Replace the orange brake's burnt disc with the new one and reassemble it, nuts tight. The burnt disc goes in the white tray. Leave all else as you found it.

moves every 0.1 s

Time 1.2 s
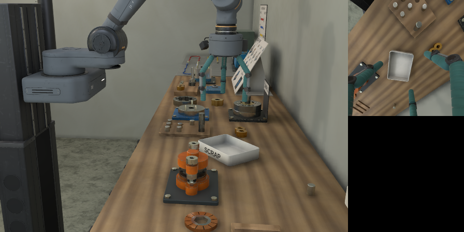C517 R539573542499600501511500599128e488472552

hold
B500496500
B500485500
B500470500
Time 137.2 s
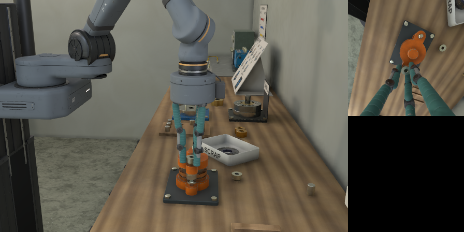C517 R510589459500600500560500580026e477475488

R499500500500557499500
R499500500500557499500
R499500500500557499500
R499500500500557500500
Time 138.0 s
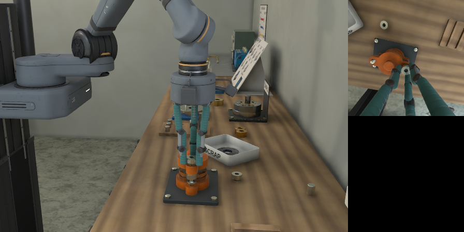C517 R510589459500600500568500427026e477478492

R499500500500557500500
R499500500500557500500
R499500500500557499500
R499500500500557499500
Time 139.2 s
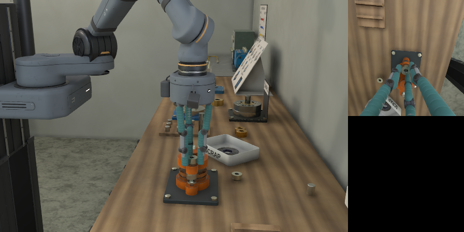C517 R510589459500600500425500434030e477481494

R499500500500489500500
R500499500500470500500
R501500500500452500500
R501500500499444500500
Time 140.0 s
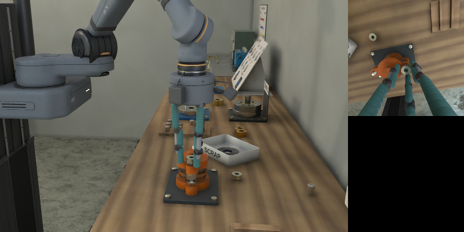C517 R510589459500600500554500416035e477478492

R500500500500443501500
R501500500500444500500
R500500500500444500500
R500500500500443500500
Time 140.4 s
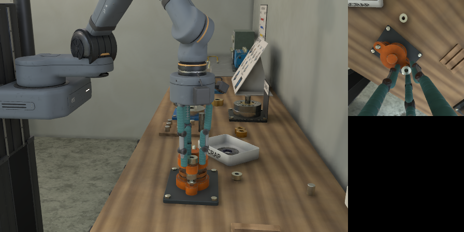C517 R510589459500600500599500486035e477477490

R500500500500443500500
R500500500500443500500
R500500500500443500500
R500500500500443500500
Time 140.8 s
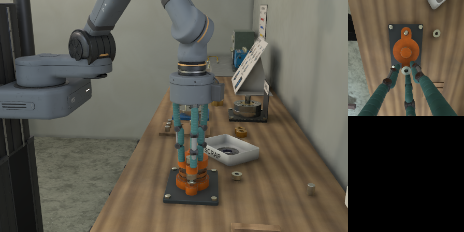C517 R510589459500600500574500567036e477475488

R500500500500443500500
R500500500500443500500
R500500500500443501500
R500500500500443501500
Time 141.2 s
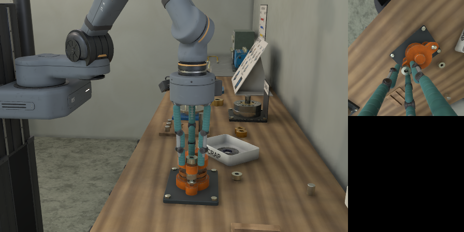C517 R510589459500600500495500600035e477474486

R500500500500443500500
R500500500500443500500
R500500500500443500500
R500500500500444500500
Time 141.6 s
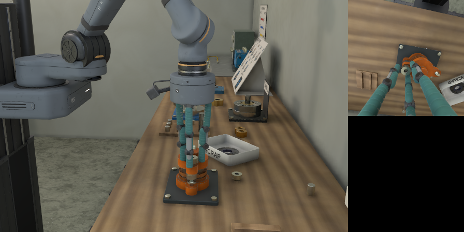C517 R510589459500600500420500560035e476474484

R500500500500444500500
R500500500500443500500
R500500500500443500500
R500500500500444500500
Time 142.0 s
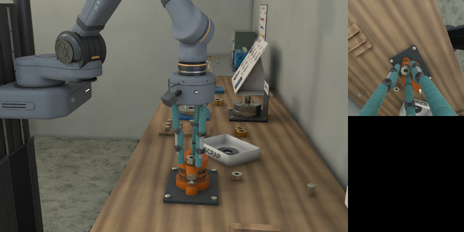C517 R510589459500600500402500478035e474473481

R500500500500447500500
R500500500500467500500
R500500500500489500500
hold
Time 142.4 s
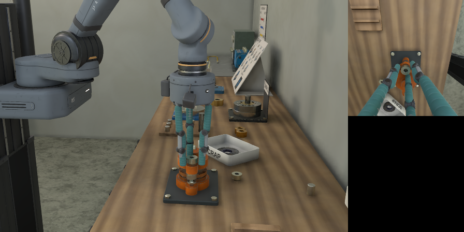C517 R510589459500600500419500441036e474473480

hold
R500500500500505500465
R500500500500512500500
R500500500500529500500
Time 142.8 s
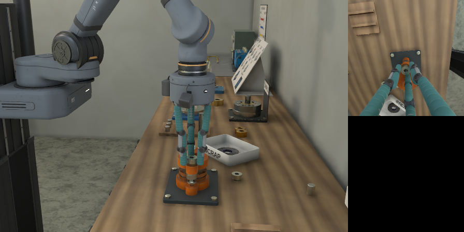C517 R510589459500600500411500454028e474473480

R500500500500547500500
R499500500500556500500
R499500500500557500500
R499500500501557500500
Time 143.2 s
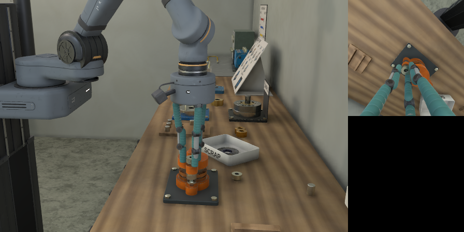C517 R510589459500600500406500535026e475473482

R499500500501557499500
R499500500500557499500e503502508
R499500500501557500500
R499500500501557500500
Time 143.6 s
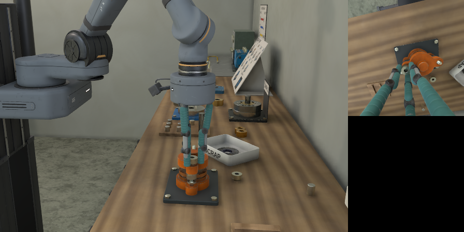C517 R510589459500600500467500594026e476474485

R499500500501557499500
R499500500501557499500
R499500500500557499500
R499500500500557500500
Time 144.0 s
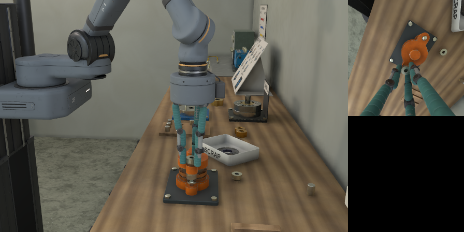C517 R510589459500600500551500586026e477475487

R499500500500558499500
R499500500500557499500
R499500500500557499500
R499500500500557499500
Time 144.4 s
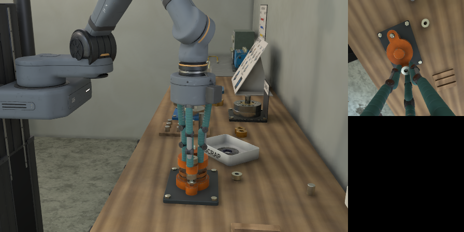C517 R510589459500600500599500515026e477476489

R499500500500557499500
R499500500500557499500
R499500500500557499500
R499500500500557499500
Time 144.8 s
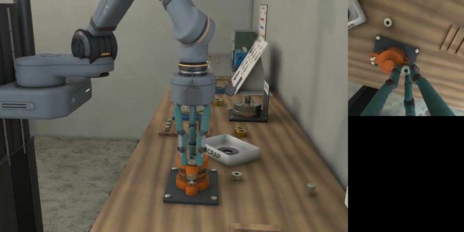C517 R510589459500600500575500434026e478478491

R499500500500557499500
R499500500500557499500
R499500500500557499500
R499500500500557499500
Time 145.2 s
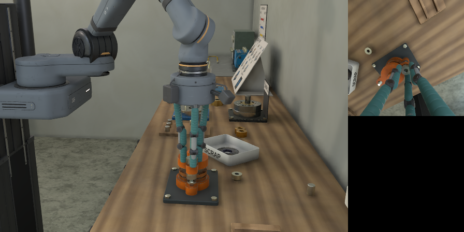C517 R510589459500600500497500400026e478479493

R499500500500557499500
R499500500500557499500
R499500500500553499500
R499500500500533499500
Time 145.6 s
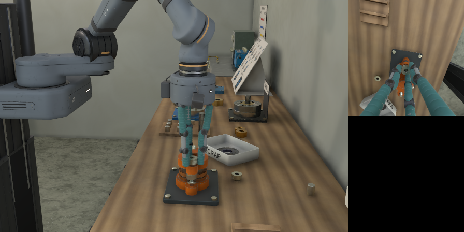C517 R510590459500600500426500432026e477481494

hold
R499500500500502500500
hold
hold
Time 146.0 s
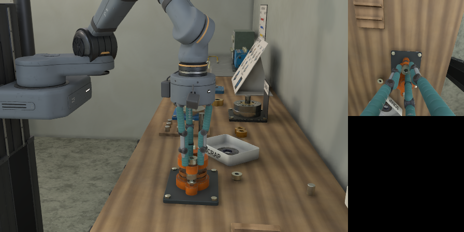C517 R510590459500600500423500436026e477481494

R499500500500499500510
hold
hold
hold
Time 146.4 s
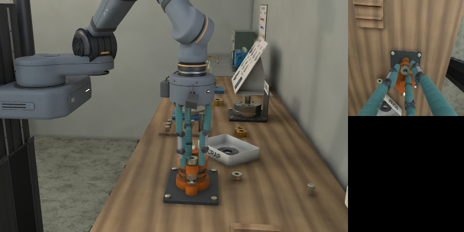C517 R510589459500600500423500436036e477481494

hold
hold
hold
R500489500
R500480500500497500500
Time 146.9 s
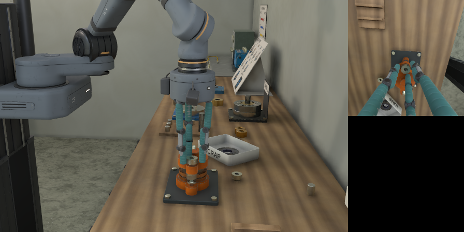C517 R510586459500600500424500435036e477480495

R503482503500480500500
R506489506500461500500
R511493508500452500500
R514495510500449501500
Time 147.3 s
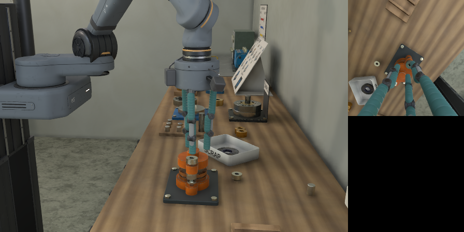C517 R513581462500600500473500404036e476477497

R517496512500448501500
R519497514500448500503
R520499515500448500500
R522500516500448500500
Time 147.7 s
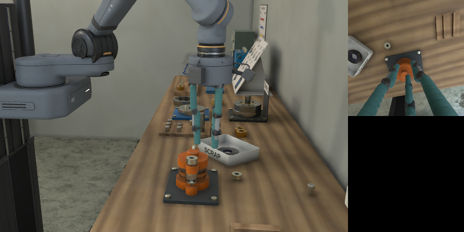C517 R522580468499600500551500414039e480477499

R523503517500448500500
R523505517500448499500
R522508517500448499500
R522510516500448500500
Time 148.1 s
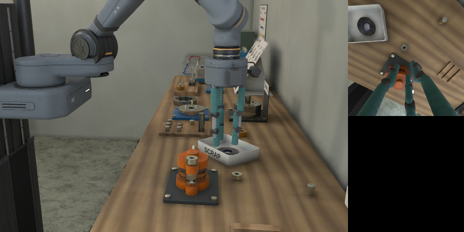C517 R532583476500600500597500477039e486479500

R520512515500448500503
R518515513501448500500
R515519511500448500500
R512522509500450499500
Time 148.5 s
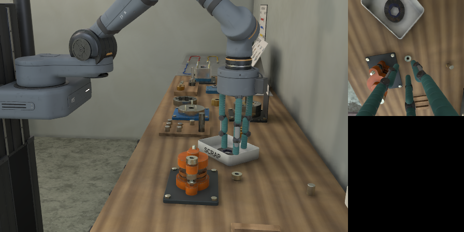C517 R539591481500600500584500554042e493484500

R508523506500460499500
R505521503500472499500
R502513502500485500500
hold
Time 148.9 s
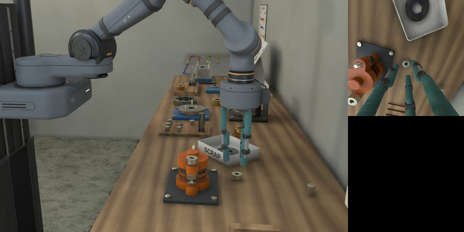C517 R541598483500600500560500580042e497488499

hold
hold
R501509499
R501518499
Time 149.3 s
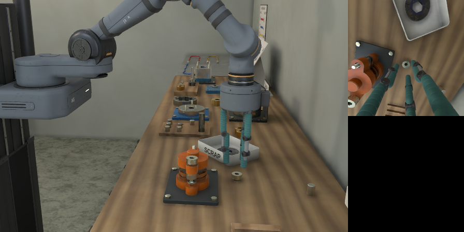C517 R541601483500600500560500580042e498489499

R501523499501500499500
R500523499
R499518499
R500512500
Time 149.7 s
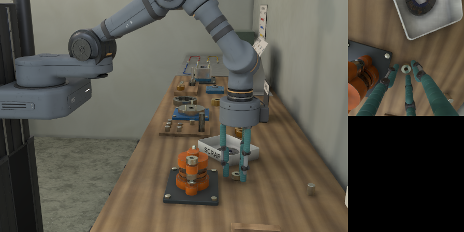C517 R541610482501600501560499580042e501494497

R501506501
hold
R500500500
R499500500500500500460
R500500500500500500460
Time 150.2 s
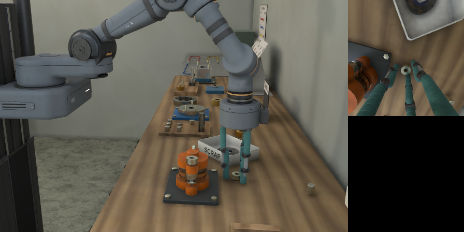C517 R541611482501600501560499580041e501495497

R500500500500500500460
hold
hold
hold
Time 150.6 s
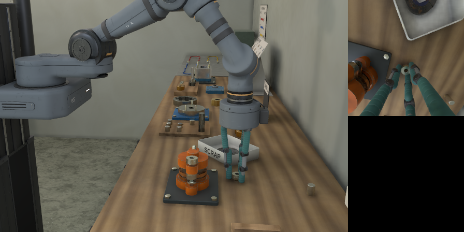C517 R541610482501600501560499580027e501495497

hold
hold
hold
hold
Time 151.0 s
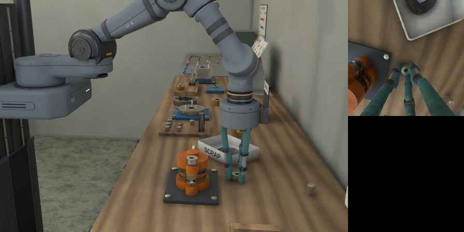C517 R541611482501600501560499580026e501495497

R500488500
R499475500500497500500
R496466500500479501500
R492463501499460501500
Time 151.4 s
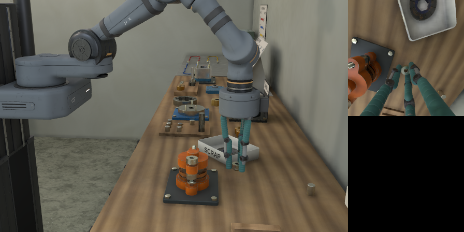C517 R541601483501600501549499587026e498489498

R488465501499452500500
R484469501500451501500
R480474501500450501500
R479479501500450501500
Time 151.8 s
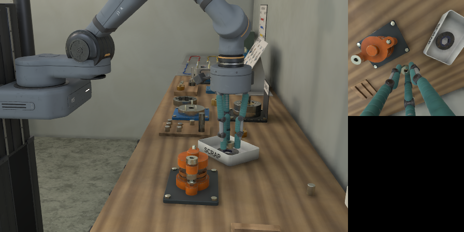C517 R534587483501600500476500597026e488478499

R477484501500451501500
R476488501499451502500
R476491501499450501500
R478494502500450501500
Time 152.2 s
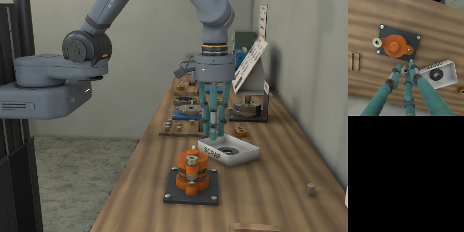C517 R524581483501600500416501554026e479471498

R479498501500450501500
R481501501500450501500
R484503501500451501500
R487505501500453501500
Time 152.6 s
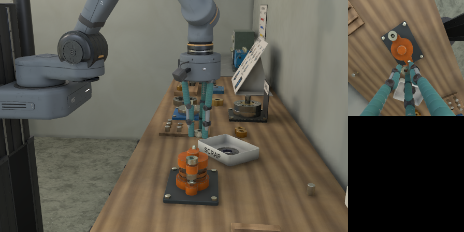C517 R515581484500600500402500480026e472468496

R492510501500464501500
R496512500500477500500
R499508500500489500500
hold
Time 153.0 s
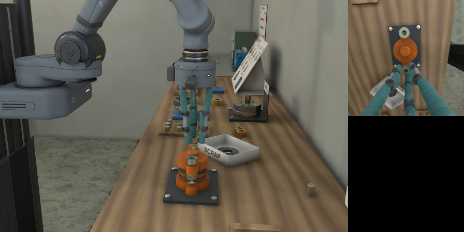C517 R513585484500600500417500444026e473469495

R500500500
hold
R500500500500498500500
R500501500500485500500
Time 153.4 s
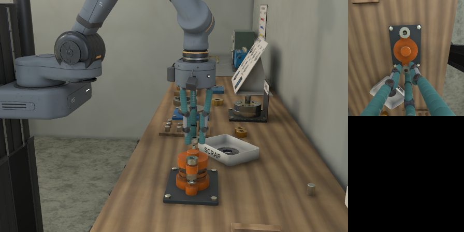C517 R513585484500600500418500443026e473469495

R499503500500474500500
R499504499500478499500
R499505499500487499500
R500506500
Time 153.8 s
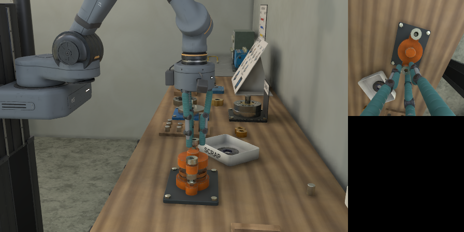C517 R512587484500600500439500421026e473470493

R500506500500499500500
hold
R500503500
hold
hold
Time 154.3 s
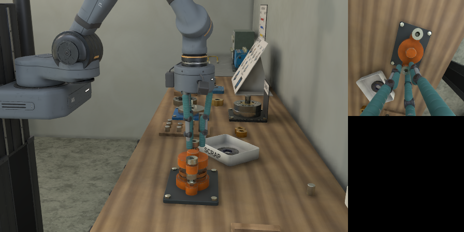C517 R512588484500600500439500420026e474470493

R500503500500504500500
R500503500501511500500e504500503
R500503500501530500500
R500503500500548500500
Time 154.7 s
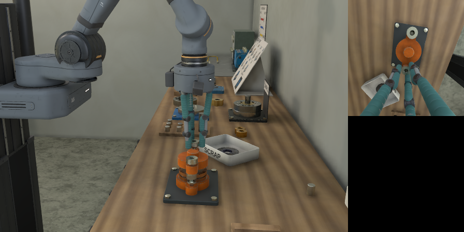C517 R512588484501600500423501436026e475470494

R500503500501556500500
R500503500501558500500
R500503500501558500500
R500503500501558500500
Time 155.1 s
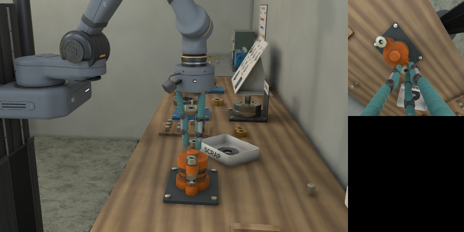C517 R512588484500600500401500516026e476469497

R500503500501558500500
R500503500502558500500
R500503499502558499500
R500503499501558499500
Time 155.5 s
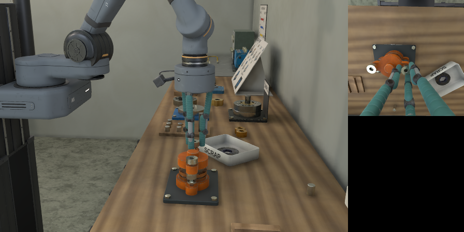C517 R512588484500600500448500586026e477470499

R500503500501558500500
R500503499501558500500
R500503499501558500500
R500503499501558500500
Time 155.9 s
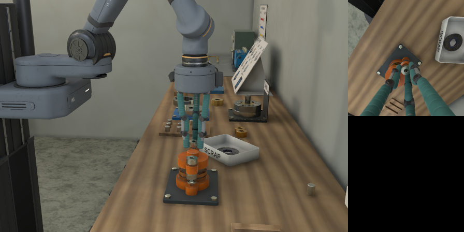C517 R513588484500600500532500595026e477470501

R500503499501558499500
R500503499501558499500
R500503499501558500500
R500503499501558500500
